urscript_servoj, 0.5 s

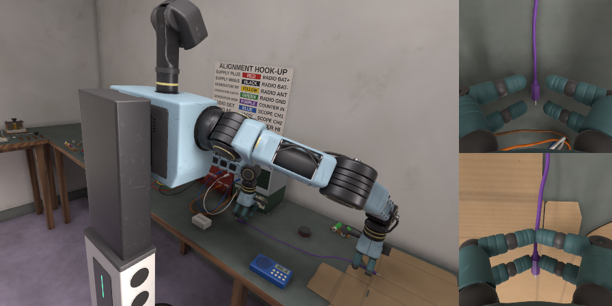R joints 50 79 -80 72 92 -61 -10, 395 -569 831, 0 0 -100, 100 4 0, 0, tips 19 -6 107, 19 6 107, -19 11 107, -19 -11 107. L joints 51 -8 -86 66 50 -83 78, 380 -116 804, 0 1 -100, -100 -5 0, 19, tips 19 17 109, 19 -17 109, -19 -17 109, -19 17 109. Torso joints 760. Base. Camera -399 -590 1403, 75 57 -32, 63 -77 10
servoj([0.8809, 1.3793, -1.3890, 1.2558, 1.6031, -1.0608, -0.1783]) # right
rq_move(255) # right
set_thumb([0.019, -0.006, 0.107]) # right
set_index([0.019, 0.006, 0.107]) # right
set_middle([-0.019, 0.011, 0.107]) # right
set_ring([-0.019, -0.011, 0.107]) # right
servoj([0.8870, -0.1447, -1.4976, 1.1449, 0.8779, -1.4482, 1.3628]) # left
rq_move(213) # left
set_thumb([0.019, 0.017, 0.109]) # left
set_index([0.019, -0.017, 0.109]) # left
set_middle([-0.019, -0.017, 0.109]) # left
set_ring([-0.019, 0.017, 0.109]) # left
set_torso([0.760])
set_base([0.000, 0.000, 0.0000])

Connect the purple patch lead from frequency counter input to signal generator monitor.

servoj([0.8804, 1.3785, -1.3886, 1.2548, 1.6039, -1.0615, -0.1792]) # right
set_thumb([0.019, 0.002, 0.101]) # right
set_index([0.019, -0.005, 0.097]) # right
set_middle([-0.019, -0.001, 0.098]) # right
set_ring([-0.019, 0.002, 0.098]) # right
servoj([0.8676, -0.1746, -1.5010, 1.0789, 0.8644, -1.4068, 1.3653]) # left
set_thumb([0.019, 0.018, 0.109]) # left
set_middle([-0.019, -0.018, 0.109]) # left
set_ring([-0.019, 0.018, 0.109]) # left
set_base([0.000, 0.000, 0.0002])
